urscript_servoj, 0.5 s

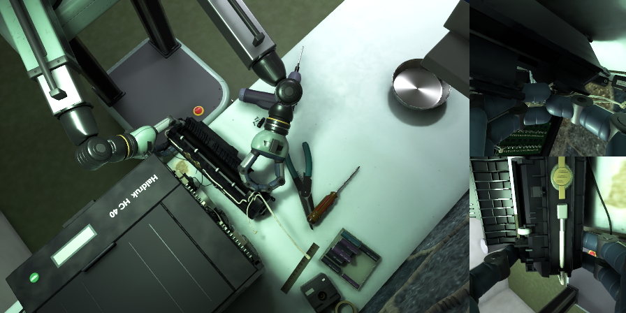R joints 19 72 68 42 -87 62, 503 -154 853, 5 69 -72, 3 -72 -69, 56, tips 0 -37 145, 12 37 147, -12 37 146. L joints -7 72 240 78 -55 -169, 768 -117 886, 39 -85 -34, 81 50 -31, 0, tips 0 7 129, 12 -6 131, -12 -4 130. Torso joints 666. Camera 942 -238 1765, -29 16 -94, 69 72 -9
servoj([0.3356, 1.2651, 0.068, 0.7371, -1.5233, 1.0889]) # right
rq_move(141) # right
set_thumb([0.000, -0.037, 0.145]) # right
set_index([0.012, 0.037, 0.147]) # right
set_middle([-0.012, 0.037, 0.146]) # right
servoj([-0.1251, 1.2529, 0.240, 1.3619, -0.9551, -2.9575]) # left
rq_move(255) # left
set_thumb([0.000, 0.007, 0.129]) # left
set_index([0.012, -0.006, 0.131]) # left
set_middle([-0.012, -0.004, 0.130]) # left
set_torso([0.666])

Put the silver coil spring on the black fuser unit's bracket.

servoj([0.3361, 1.2670, 0.067, 0.7378, -1.5251, 1.0832]) # right
rq_move(170) # right
set_thumb([0.000, 0.000, 0.132]) # right
set_index([0.012, 0.005, 0.137]) # right
set_middle([-0.012, 0.005, 0.138]) # right
servoj([-0.1284, 1.2561, 0.241, 1.3605, -0.9525, -2.9526]) # left
set_thumb([0.000, 0.006, 0.128]) # left
set_index([0.012, -0.003, 0.129]) # left
set_middle([-0.012, -0.003, 0.130]) # left
